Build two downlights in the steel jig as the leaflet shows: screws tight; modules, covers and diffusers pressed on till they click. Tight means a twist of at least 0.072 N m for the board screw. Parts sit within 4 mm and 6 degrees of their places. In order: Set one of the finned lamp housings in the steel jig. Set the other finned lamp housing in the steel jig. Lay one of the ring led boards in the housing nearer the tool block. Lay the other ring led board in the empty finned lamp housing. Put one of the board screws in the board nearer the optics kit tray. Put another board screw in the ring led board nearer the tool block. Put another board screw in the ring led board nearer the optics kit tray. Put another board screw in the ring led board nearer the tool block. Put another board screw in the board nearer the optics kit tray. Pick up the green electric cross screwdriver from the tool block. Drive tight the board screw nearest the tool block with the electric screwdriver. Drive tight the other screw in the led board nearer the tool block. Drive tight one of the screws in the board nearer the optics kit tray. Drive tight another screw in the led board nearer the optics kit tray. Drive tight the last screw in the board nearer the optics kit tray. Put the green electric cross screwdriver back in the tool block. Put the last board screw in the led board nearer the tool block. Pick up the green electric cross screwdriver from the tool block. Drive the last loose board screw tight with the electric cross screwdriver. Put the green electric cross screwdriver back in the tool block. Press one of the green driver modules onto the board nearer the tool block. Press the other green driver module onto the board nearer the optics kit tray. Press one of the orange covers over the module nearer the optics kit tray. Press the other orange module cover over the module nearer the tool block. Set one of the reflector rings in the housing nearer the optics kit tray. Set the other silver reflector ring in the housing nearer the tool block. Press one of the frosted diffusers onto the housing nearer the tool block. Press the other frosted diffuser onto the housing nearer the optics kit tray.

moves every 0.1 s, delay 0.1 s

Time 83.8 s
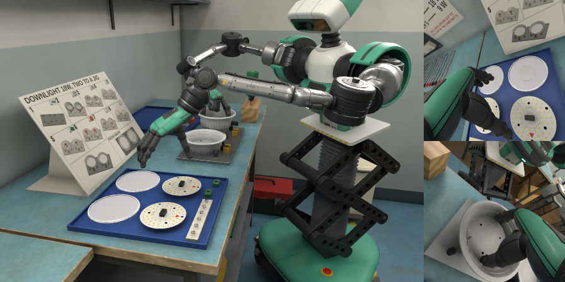C521 R502592556500600498597499477084t516510627i522610623m504608626r490540566l479539559e521528626 L470581435500600500597500525096t515512623i521394624m504394625r487393622l472396602e578544430

R500521501498501498500
R500517500499500499500
R500513500
R501509500
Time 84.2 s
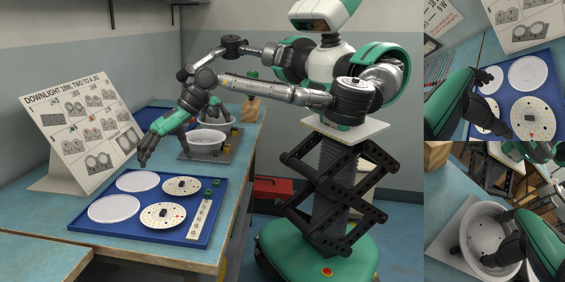C521 R502599556503600495597496476084t516510627i522610623m504608626r490540566l479539559e521531626 L470581435500600500597500525096t515512623i521394624m504394625r487393622l472396602e578544430

hold
hold
hold
hold
Rt499488498i494494502m500475497
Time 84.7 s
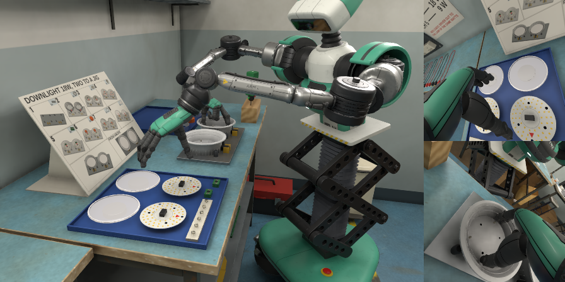C521 R502601556503600494597496476084t516510627i522609623m504608626r490540566l479539559e521532626 L470581435500600500597500525096t515512623i521394624m504394625r487393622l472396602e578544430

Rt498494498i493488503m501440469
Rt499499498i494486502m502437449
Rt499503499i498489501
R499501501t500505499i500489500
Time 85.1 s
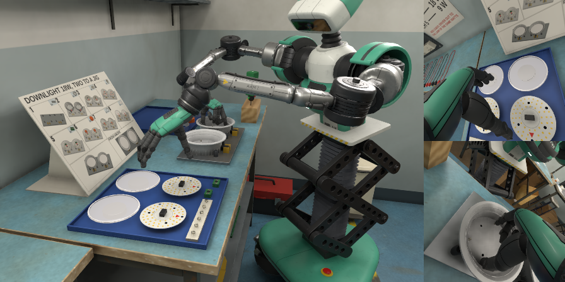C521 R503602556503600495597496476053t515507625i515598626m505552600r490540566l479539559e521532626 L470581435500600500597500525096t515512623i521394624m504394625r487393622l472396602e578544430

Rt500503500i500489500
R500500500i500489500
Rt500509499i500492500m500500499
Rt502529494i502475496m500500497r500501498l500500498
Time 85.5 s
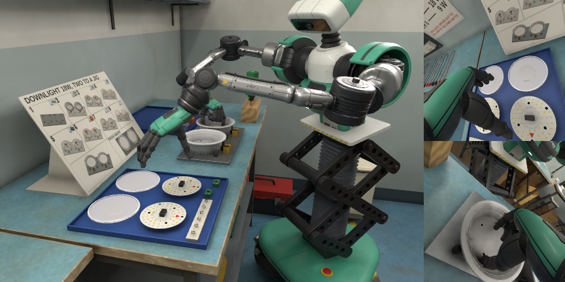C521 R502602556503600495597496476037t515511625i515583626m506543575r490540566l479539559e521532626 L470581435500600500597500525096t515512623i521394624m504394625r487393622l472396602e578544430

Rt500499500i500498500m500500499r500501500l501500500
Rt499492501i499504500m500500501r500500501
R500499500l500500501
R500498500m500500501
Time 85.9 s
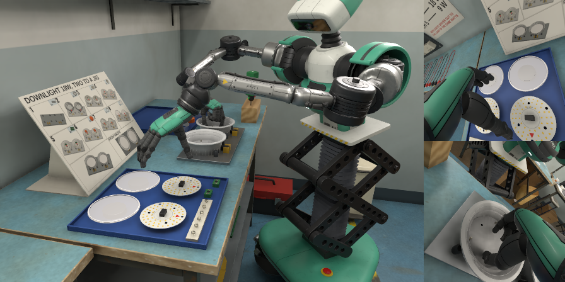C521 R502602556503600495597496476026t516519624i516576625m506543573r490541566l479539559e521532626 L470581435500600500597500525096t515512623i521394624m504394625r487393622l472396602e578544430

hold
R500498500
hold
hold
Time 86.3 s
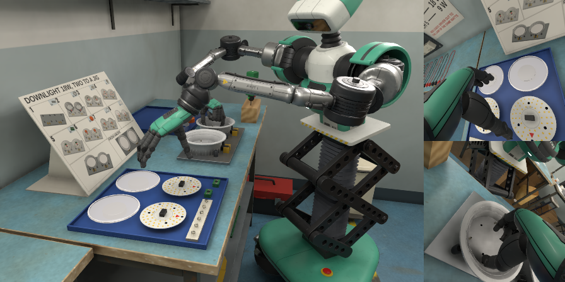C521 R502601556503600495597496476035t515513625i515581625m506543574r490540566l478539559e521532626 L470581435500600500597500525096t515512623i521394624m504394625r487393622l472396602e578544430

R501499500
hold
R500497500
R500487501
R500475501500499500500
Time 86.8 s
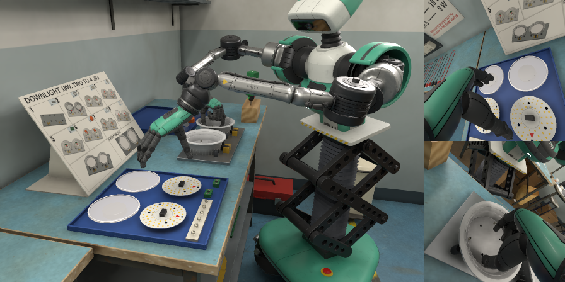C521 R502600556503600495597496476035t515513625i515581625m506543574r490540566l478539559e521532626 L470581435500600500597500525096t515512623i521394624m504394625r487393622l472396602e578544430

R501472504500493500500
R501475507500487500500
R500482510501483501500
R500488511501482501500
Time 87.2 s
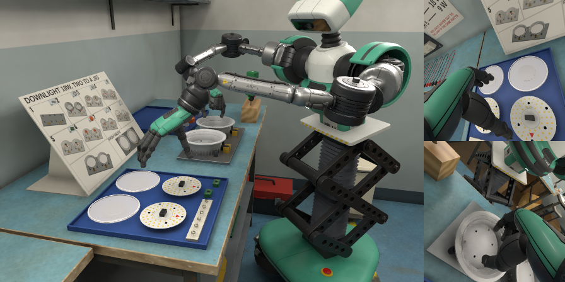C521 R502590558503600495599497489035t515513625i515581625m506543574r490540566l478539559e521529627 L470581435500600500597500525096t515512623i521394624m504394625r487393622l472396602e578544430

R500491511501481501500
R500491511501480501500
R500491512501480501500
R500491512501480500500e499493496
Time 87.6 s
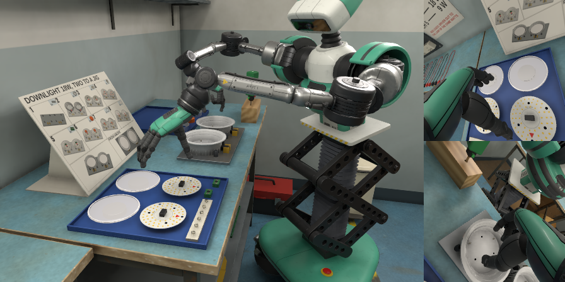C521 R502586563503600496599498517035t515513625i515581625m506543574r490540566l478539559e521527625 L470581435500600500597500525096t515512623i521394624m504394625r487393622l472396602e578544430

R500491511501481500500
R500491511501481501500
R500491512501481501500
R500491512500480501500
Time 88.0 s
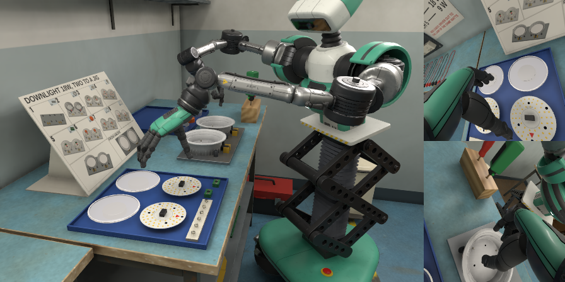C521 R501582567503600497591499540035t515513625i515581625m506543574r490540566l478539559e521525624 L470581435500600500597500525096t515512623i521394624m504394625r487393622l472396602e578544430

R500492512500480501500e504490501
R499492512501481501500e505481499
R499493512501481501500e506479499
R499494512501480501500e507482501
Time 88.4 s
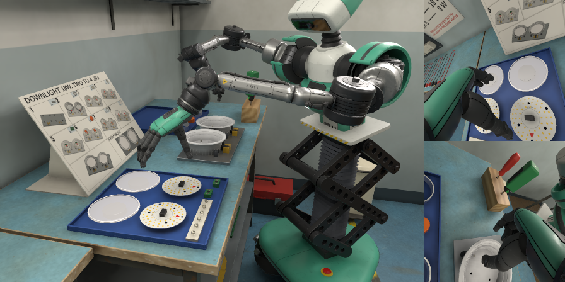C521 R501579573502600498574499567035t515513625i515581625m506543574r490540566l478539559e523521625 L470581435500600500597500525096t515512623i521394624m504394625r487393622l472396602e578544430

R498495512501480501500e507485502
R498496512501481501500e508487504
R497496513500481501500e508492506
R497497513500481500500e508495508
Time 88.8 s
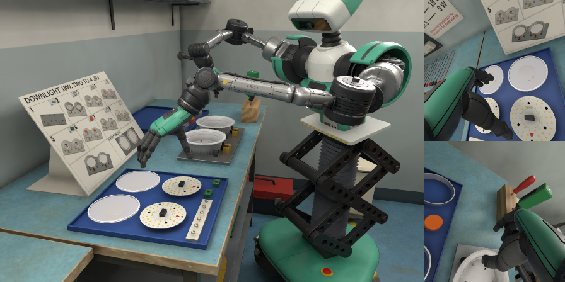C521 R500577578502600499552500585035t515513625i515581625m506543574r490540566l478539559e526514626 L470581435500600500597500525096t515512623i521394624m504394625r487393622l472396602e578544430

R497499514501480500500e508497509
R497499513501480501500e509498511
R496500513500481501500e509502512
R496501514500481501500e510505514
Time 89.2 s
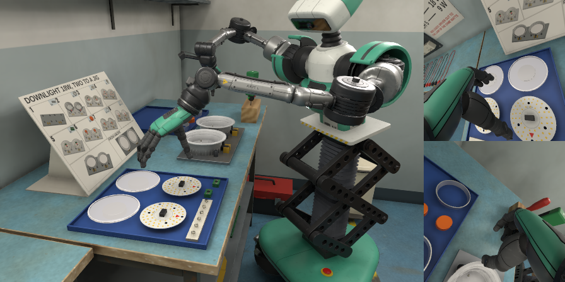C521 R499577583502600499529500596035t515513625i515581625m506543574r490540566l478539559e529513631 L470581435500600500597500525096t515512623i521394624m504394625r487393622l472396602e578544430

R496502515501481501500
R496501514501481501500
R496501514500481500500
R496502514500480500500
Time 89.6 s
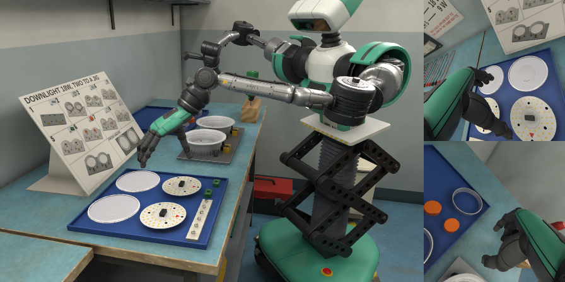C521 R496577590502600500498500600035t515513625i515581625m506543574r490540566l478539559e534516637 L470581435500600500597500525096t515512623i521394624m504394625r487393622l472396602e578544430

R496502515501480501500
R496502514501481501500
R496502514500481501500
R496502515500481500500
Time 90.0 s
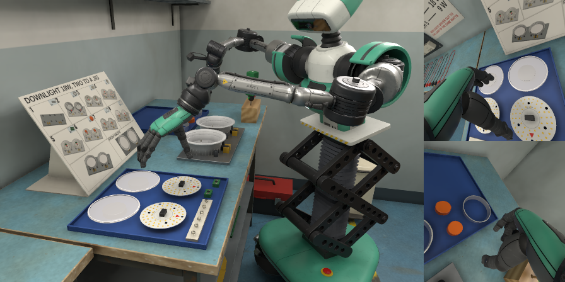C521 R494578596502600500469500595035t515513625i515581625m506543574r490540566l478539559e540525645 L470581435500600500597500525096t515512623i521394624m504394625r487393622l472396602e578544430

R496502515501481500500
R496503514501480501500
R496503514500480501500
R496502515500481501500e526535511
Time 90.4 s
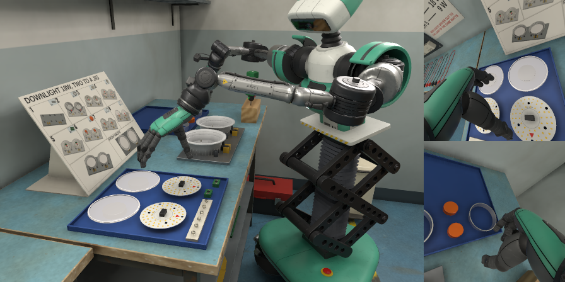C521 R493579601501600500444501583035t515513625i515581625m506543574r490540566l478539559e548539653 L470581435500600500597500525096t515512623i521394624m504394625r487393622l472396602e578544430

R496502515500481501500e527527508
R496502515501481500500e529522509
R496501515501480501500e530517507
R496502515500480501500e530510506
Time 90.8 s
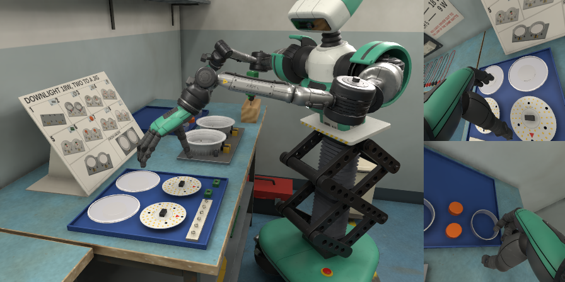C521 R490580607501600500423501564035t515513625i515581625m506543574r490540566l478539559e559551656 L470581435500600500597500525096t515512623i521394624m504394625r487393622l472396602e578544430

R496503515500481500500e528509505
R496502514500481500500
R496501514500481501500
R496501515500481501500
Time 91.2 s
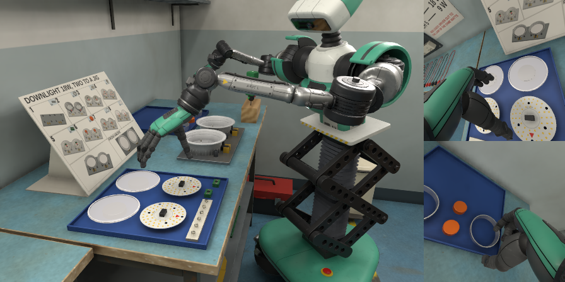C521 R489581612501600501410501543035t515513625i515581625m506543574r490540566l478539559e571556659 L470581435500600500597500525096t515512623i521394624m504394625r487393622l472396602e578544430

R496502515500480501500
R496502514500480501500e518512498
R496502514500481501500e514512497
R496502514500481500500e510508498
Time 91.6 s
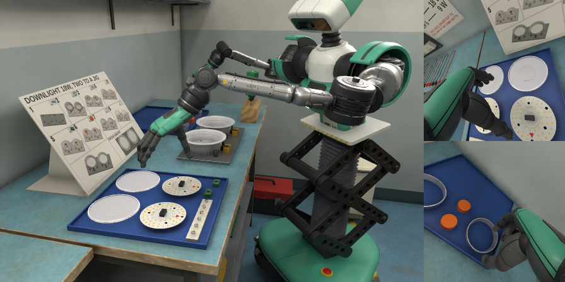C521 R487582619500600501401500512035t515513625i515581625m506543574r490540566l478539559e579560658 L470581435500600500597500525096t515512623i521394624m504394625r487393622l472396602e578544430

R496502514500481500500e507507498
R496502513500482501500
R497501511500485501500
R498500508500489500500
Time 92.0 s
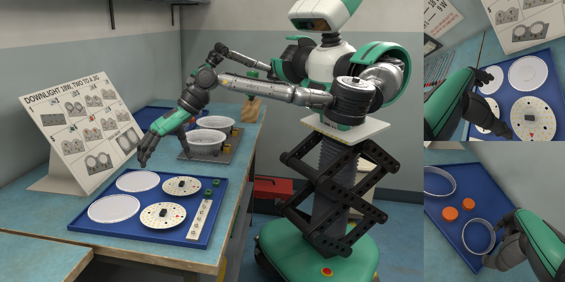C521 R485583625500600501401500485035t515513625i515581625m506543574r490540566l478539559e583563657 L470581435500600500597500525096t515512623i521394624m504394625r487393622l472396602e578544430

R499500504500494500500
hold
hold
hold
B500501497
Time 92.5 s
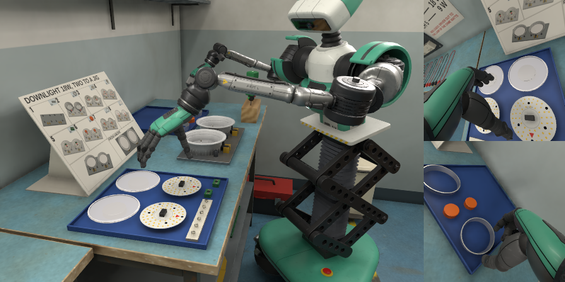C521 R484583626500600501403500478035t515513625i515581625m506543574r490540566l478539559e583563657 L470581435500600500597500525096t515512623i521394624m504394625r487393622l472396602e578544430

B499503488
B497507475
B495511462
B495514450
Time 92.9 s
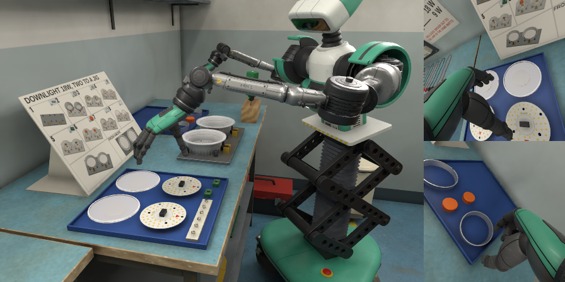C521 R490583631500600501402500483035t515513625i515581625m506543574r490540566l478539559e588563658 L466581441500600500598500520096t515512623i521394624m504394625r487393622l472396602e575544431

B494517440
B493520432
B493522425
B493522422
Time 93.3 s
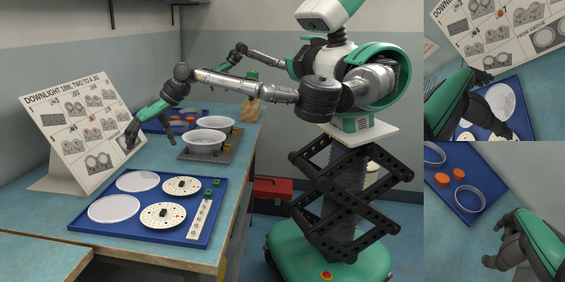C521 R509583645500600501400500498035t515513625i515581625m506543574r490540566l478539559e612563656 L457581461500600500600500505096t515512623i521394624m504394625r487393622l472396602e561544435

R500499500 B493522421
B493522423
B493521427
B493519434
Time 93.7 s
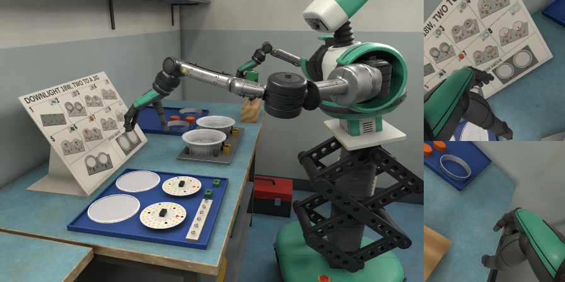C521 R545583662500600500403500523035t515513625i515581625m506543574r490540566l478539559e644563648 L448581497500600500598500480096t515512623i521394624m504394625r487393622l472396602e544544443

B494516442
B495513453
B497510466
B498506479
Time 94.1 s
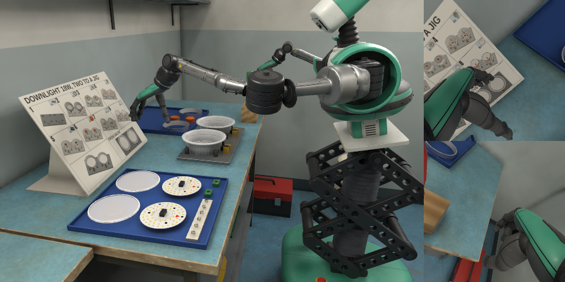C521 R569583667500600501408500538035t515513625i515581625m506543574r490540566l478539559e666563637 L447581519500600500594500465096t515512623i521394624m504394625r487393622l472396602e533544453

hold
hold
hold
hold
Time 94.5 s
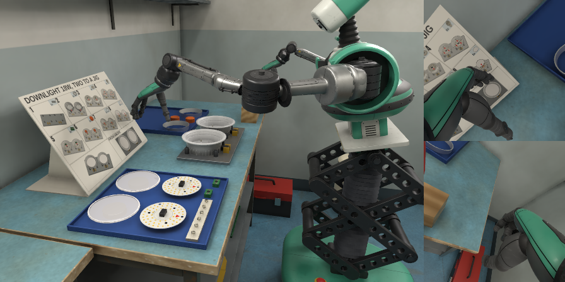C521 R573583668500600501408500540035t515513625i515581625m506543574r490540566l478539559e670563634 L447581523500600500593500462096t515512623i521394624m504394625r487393622l472396602e530544455

hold
hold
Li499500500m500510500r500504501
Li497500500m500534493r500524499l501512505
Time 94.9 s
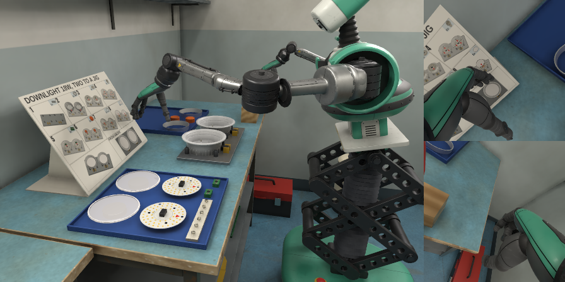C521 R572583668500600501408500540035t515513625i515581625m506543574r490540566l478539559e670563634 L447581523500600500593500462096t515512623i521394624m504394625r487393622l472396602e530544455

Li495500500m501555471r501558481l504543504
Li495500500m502550457r502561455l507563481
Lm502529460r503540449l506551455
Lm501509478l503524457
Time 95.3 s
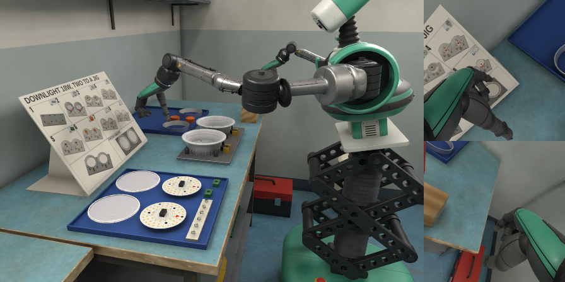C521 R572583668500600501408500540035t515513625i515581625m506543574r490540566l478539559e670563634 L447581523500600500593500462074t515512623i516395624m505452592r489456592l477450598e530544455

Ll500502476
Lm500500495l500500494
Lm500500496r500500496l500500496
hold
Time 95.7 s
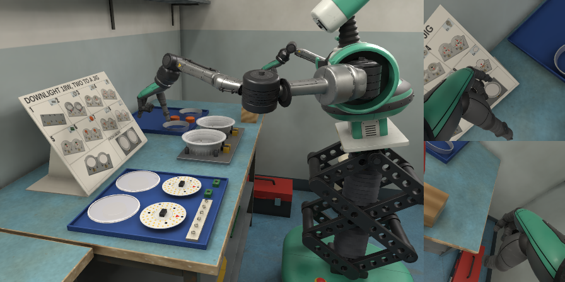C521 R572583668500600501408500540035t515513625i515581625m506543574r490540566l478539559e670563634 L447581523500600500593500462072t515512623i515395624m506456577r490460569l478461563e530544455

hold
hold
L504501489500499500500t500497501i500509502
L509503478t500491502i500514502
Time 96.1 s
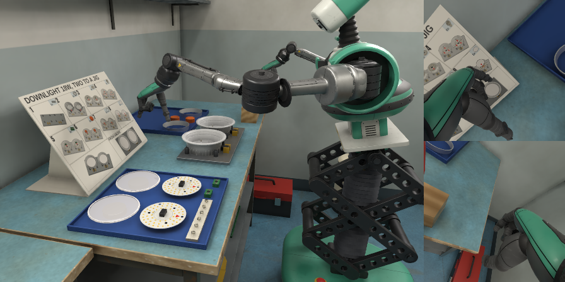C521 R572583668500600501408500540035t515513625i515581625m506543574r490540566l478539559e670563634 L447581523500600500593500462072t515512623i515395624m506456574r490460566l478461560e530544455

L513505465500498500500t500489501i500516497
L516506457500497500500t500489500i500512493
L517506452500497500500t500491498i500511486
L518506452500497499500t500491493i501511485
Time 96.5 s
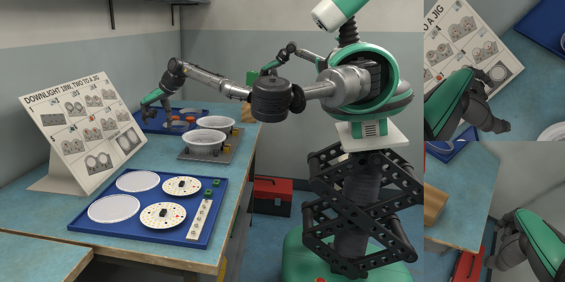C521 R572583668500600501408500540035t515513625i515581625m506543574r490540566l478539559e670563634 L453583507499600500594501466050t515500624i515414620m506456574r490460566l478461560e535546442

L518506452500497499500t500488486i501511490
L518507451500497499500t500489484i501510495e528498462
L518507451500497499500t501489488e530496464
L519507451500497499500t501489494i501505499e531495467
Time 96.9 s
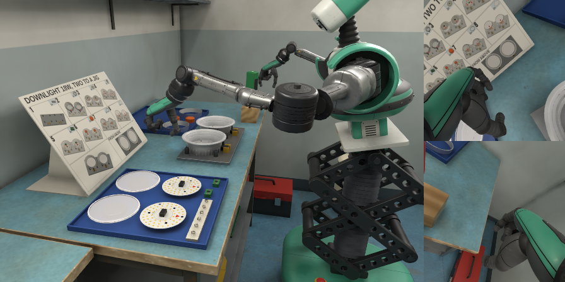C521 R572583668500600500408500540035t515513625i515581625m506543574r490540566l478539559e670563634 L460586487499600500595501470029t516486610i517428608m506456574r490460566l478461560e545547425

L519507451500497499500t501489498i500505500
L518507451500497499500t500494500i500501500
L518506452500497499500t500497499i501506498m500500498r500499499l501499499
L518506452500497500500t500504500i500502500m501500500r500499500l501500500
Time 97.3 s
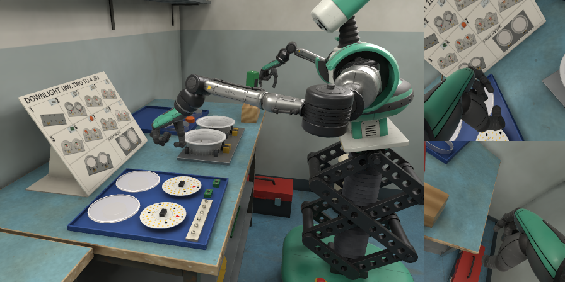C521 R572583668500600500408500540035t515513625i515581625m506543574r490540566l478539559e670563634 L468590467500600500597500474016t517475607i517432608m506456574r490460566l478461560e559545412

L518506454500497500500t500499500m500500501
L516506457500497500500t501497500m500500501r500500501
L513505465500498499500
L510504474500498499500t501496498i501505498r500500499l500500499
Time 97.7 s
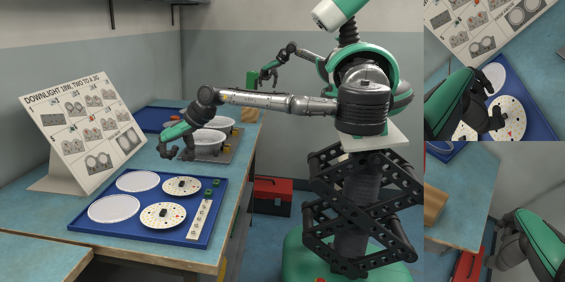C521 R572583668500600501408500540035t515513625i515581625m506543574r490540566l478539559e670563634 L475592448499600500598501478013t517474606i517434608m506456574r490460566l479461560e573541404

L505502486t501489496i502512495m500500497r500500497l500500498
L502500495t500498500i500502500m500500499r499500500l500500499
Lt500502502i499496502m500500501r500500501l500500501
Ll500500501
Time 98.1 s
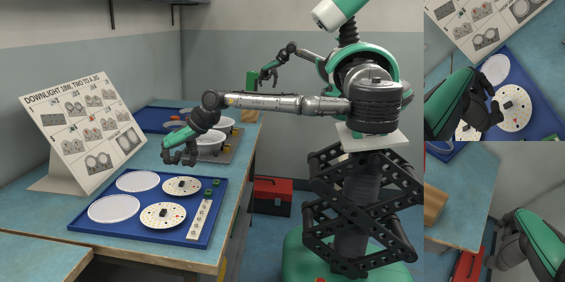C521 R572583668500600501408500540035t515513625i515581625m506543574r490540566l478539559e670563634 L477593443500600500598500480002t518466604i519442605m506456572r490460564l479461559e578540402

Lt500503501
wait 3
L499499500
hold
hold
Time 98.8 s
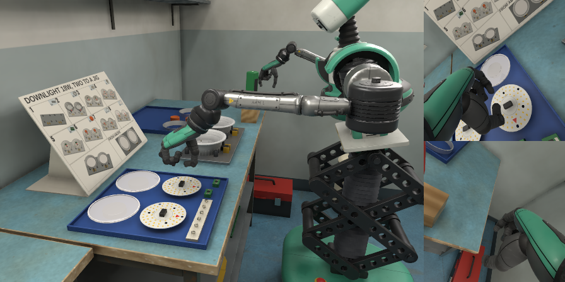C521 R572583668500600501408500540035t515513625i515581625m506543574r490540566l478539559e670563634 L477593443500600500598500480011t518471606i517435608m506456574r490460566l479461560e578540402

hold
L501509500
L501519500
L502524500
